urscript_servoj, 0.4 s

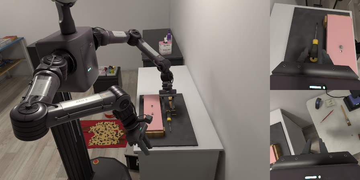R joints 73 77 -86 126 -65 -32 -39, 455 -305 223, 45 -8 -89, -17 -99 0, 26. L joints 75 49 -110 78 -36 21 -139, 524 200 81, 7 -52 -85, -99 -13 0, 48. Torso joints 806. Base. Camera 551 -907 863, -18 85 -50, 98 17 -7
servoj([1.2718, 1.3491, -1.4975, 2.1909, -1.1312, -0.5639, -0.6865]) # right
rq_move(194) # right
servoj([1.3090, 0.8490, -1.9273, 1.3661, -0.6349, 0.3676, -2.4238]) # left
rq_move(145) # left
set_torso([0.806])
set_base([0.000, 0.000, 0.0000])

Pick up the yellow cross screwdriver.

servoj([1.2309, 0.7655, -1.9458, 1.2261, -0.5751, 0.4154, -2.4713]) # left
set_base([0.000, 0.000, -0.0001])
